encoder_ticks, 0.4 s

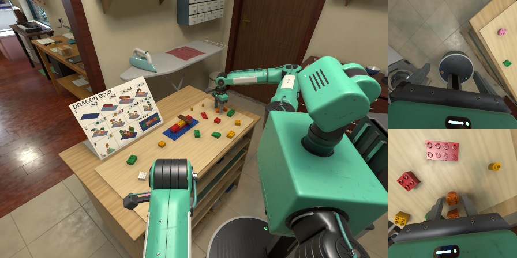R joints 83 114 -97 104 90 -76 -42, 280 -703 35, 0 1 -100, 54 -84 -1, 50. L joints 101 48 -76 128 -70 103 -91, 412 176 253, 0 0 -100, 10 -99 0, 110. Torso joints 556. Base. Camera 354 414 792, 6 -76 -65, -99 -10 3
2990,3344,948,3236,3071,1178,1566,50,3197,2589,1183,3500,1249,3215,1012,110,556,0,0,2048

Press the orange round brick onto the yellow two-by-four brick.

2986,3341,937,3234,3069,1193,1568,50,3197,2589,1183,3500,1249,3215,1012,110,556,0,0,2048
